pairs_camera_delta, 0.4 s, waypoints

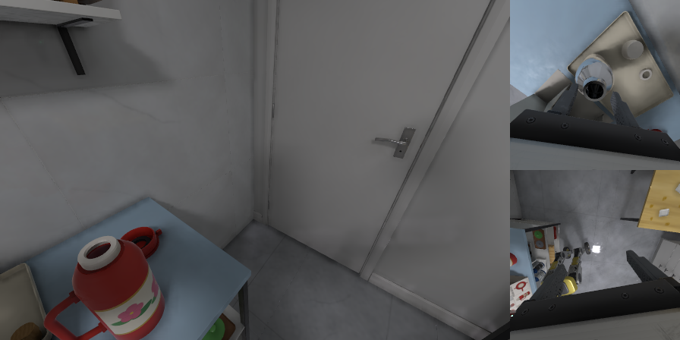R 466 -17 96, 0 86 52, 96 15 -24, 110. L -760 290 114, 0 85 52, 1 -52 85, 60. Base. Head 16 31. Camera 564, 0 -86 -52

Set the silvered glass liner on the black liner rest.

R: position x=+0 y=+0 z=+0 | L: position x=+0 y=+13 z=+8 rotation rx=+0.0 ry=+0.0 rz=+0.2 | base forward=-1 left=+0 turn_left=+0.0 | head pan=-0.8 tilt=+0.0
